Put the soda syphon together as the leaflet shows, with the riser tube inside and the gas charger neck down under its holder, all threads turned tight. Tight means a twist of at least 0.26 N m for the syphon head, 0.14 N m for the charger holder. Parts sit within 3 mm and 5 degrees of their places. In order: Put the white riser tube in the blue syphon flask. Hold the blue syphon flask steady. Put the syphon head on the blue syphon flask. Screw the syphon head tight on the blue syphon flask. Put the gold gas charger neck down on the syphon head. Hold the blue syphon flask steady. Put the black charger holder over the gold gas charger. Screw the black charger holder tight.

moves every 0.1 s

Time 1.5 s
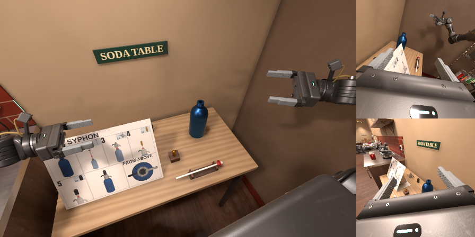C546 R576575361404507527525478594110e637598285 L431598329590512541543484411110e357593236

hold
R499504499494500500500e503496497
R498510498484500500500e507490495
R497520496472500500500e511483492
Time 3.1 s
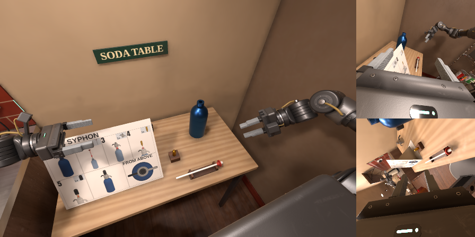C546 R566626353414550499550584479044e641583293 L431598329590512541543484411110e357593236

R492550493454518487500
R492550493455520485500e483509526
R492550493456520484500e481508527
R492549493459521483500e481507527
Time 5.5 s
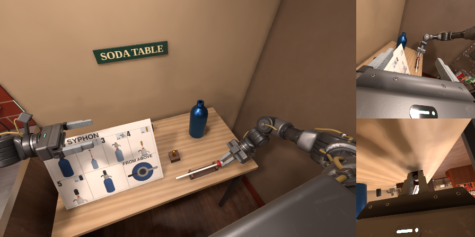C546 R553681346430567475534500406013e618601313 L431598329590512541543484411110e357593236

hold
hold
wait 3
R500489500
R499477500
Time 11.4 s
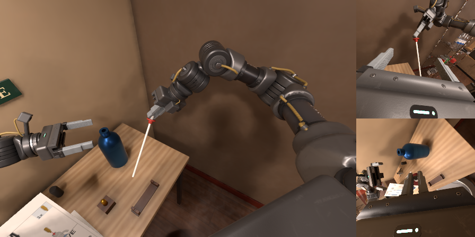C546 R472601352432573499566562541012e576569349 L431598329590512541543484411110e357593236

R454455505524480499500e455451511
R454454504523481499500e455451507
R454455504522482499500
R453455503521483499500
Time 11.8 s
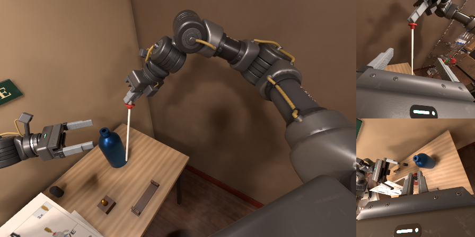C546 R457586354433574503554546571012e558551352 L431598329590512541543484411110e357594236

R452455502520484499500
R451455500519484498500
R451457499519485498500
R452461498518485498500
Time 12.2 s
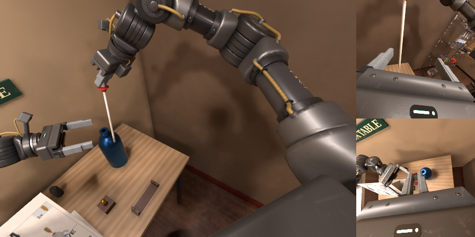C546 R438569355434575508537524590012e539534349 L431598329590512541543484411110e357593236

R456469499516486498500
R466481499513489498500
R476494499510492499500
R488507499506495500500
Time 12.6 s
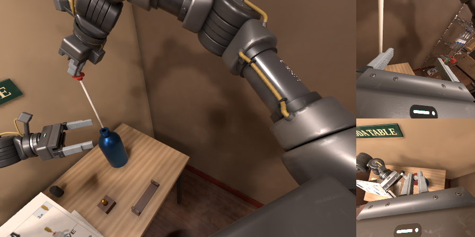C546 R422559354434575512520502598012e525525342 L431598329590512541543484411110e357593236

R496514500
R501512501
R501505501
hold
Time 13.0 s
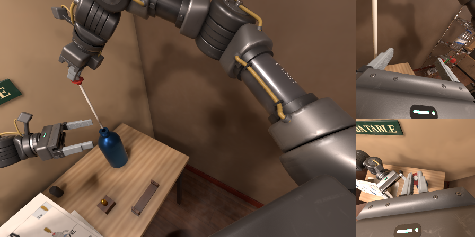C546 R420563354434574512518500598012e524527342 L431598329590512541543484411110e357593236

R500500499
hold
hold
R500505501
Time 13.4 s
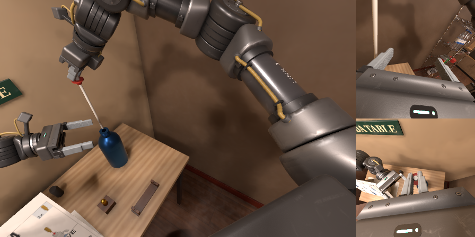C546 R420563354434574512518500598012e525527343 L431598329590512541543484411110e357593236

R500510501501500499500
R500514501
R500514500
R500516500
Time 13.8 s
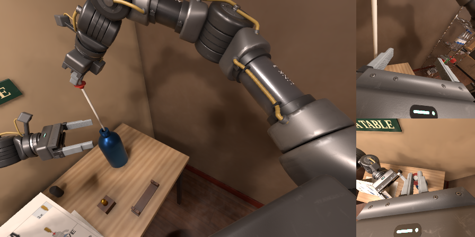C546 R420566354435575512518499598012e524530343 L431598329590512541543484411110e357593236

R500521500
R500531500
R501540500
R501547500
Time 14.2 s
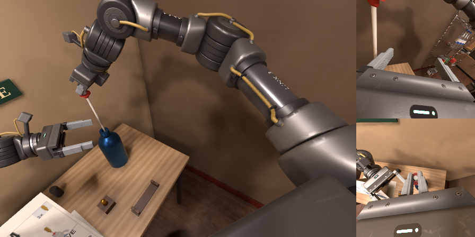C546 R420576355435575512518499598012e525537345 L431598329590512541543484411110e357593236

R500550500
R500551500
R500551500
R501549500
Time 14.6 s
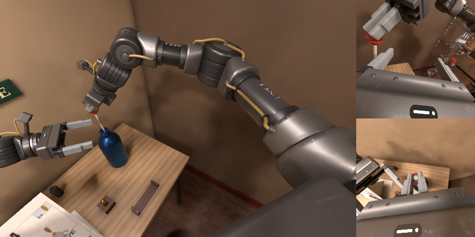C546 R420597355435575512518499598012e526550347 L431598329590512541543484411110e357593236

R501548499
R501540499
R500531499
R500521500
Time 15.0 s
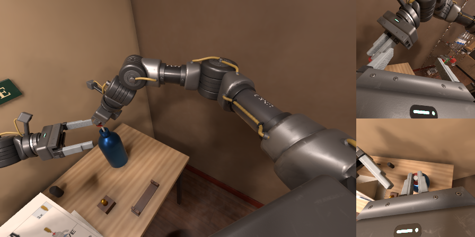C546 R420613354435575512518499598012e527561347 L431598329590512541543484411110e357593236

R500516500
R500513500
R501513500
R500513500
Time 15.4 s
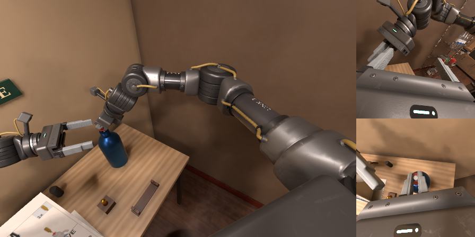C546 R420619354435575512518499598012e527564347 L431598329590512541543484411110e357593236

R501512500
hold
R500503500
hold
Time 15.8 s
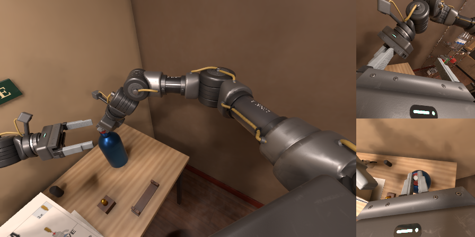C546 R420622354434574512518500598012e528567347 L431598329590512541543484411110e357593236

hold
hold
R500501501500500500534
hold
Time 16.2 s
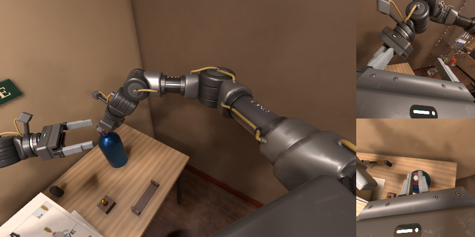C546 R420622355434574512518500598022e527567347 L431598329590512541543484411110e357593236

hold
hold
hold
hold
R504493499 L497502498497500501500
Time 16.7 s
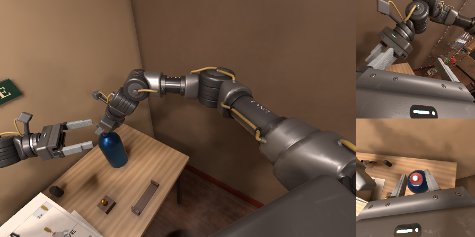C546 R420623355434574512518500598046e527567347 L431598329590512541543484411110e357593236

R510483498 L493507496493499503500
R515475498 L486513493487498506500
R516473497500500501500 L480519489481497509500
R515483496500500503540 L474523486476495511472
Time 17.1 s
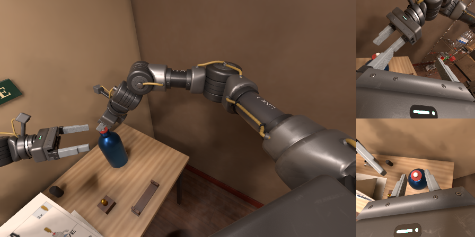C546 R425615354434574513518499598046e532563348 L426602327588524540546474415110e354589235

R514498497501500507540 L470526485474493513500
R514517497502500510540 L467528484474492514500
R516533498502500514540 L466528483474491515500
R518545497502500516536 L465528481475489515500
